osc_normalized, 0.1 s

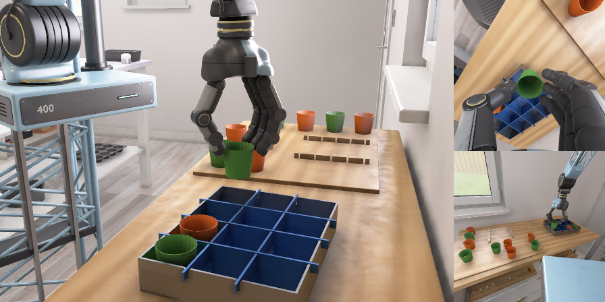R 579 100 137, 0 3 -100, 39 92 3, 50, tips 0 -36 176, 30 32 178, 0 36 179, -30 33 178. Camera 1111 -466 356, -67 68 -29, 71 70 0

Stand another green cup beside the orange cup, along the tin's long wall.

[0.063, -0.129, -0.008, 0.000, 0.000, 0.000, 0.54, 0.000, 0.000, 0.000, 0.000, 0.000, 0.000, 0.000, 0.000, 0.000, 0.000, 0.000, 0.000]
